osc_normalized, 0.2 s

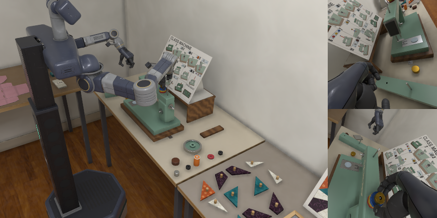R 493 -185 1045, 0 0 -100, 44 90 0, 29, tips 16 25 124, 24 69 125, 6 69 125, -10 41 58, -22 40 52. L 503 298 950, -9 -5 -99, -50 87 0, 29, tips 16 -16 107, 16 -78 108, 6 -43 74, -10 -40 66, -21 -39 59. Base. Camera -303 -1429 1879, 45 70 -56, 84 -54 1

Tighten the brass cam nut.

[0.002, 0.000, 0.000, -0.001, -0.002, 0.635, 0.37, -0.001, -0.009, 0.000, 0.000, 0.000, 0.000, 0.000, 0.008, 0.000, 0.001, -0.013, 0.018, -0.005, -0.002, 0.022, 0.002, -0.002, 0.000, 0.000, 0.000, 0.000, 0.39, 0.000, 0.000, 0.000, 0.000, 0.000, 0.000, 0.000, 0.000, 0.000, 0.000, 0.000, 0.000, 0.000, 0.000, 0.000, 0.000, 0.000, 0.000]
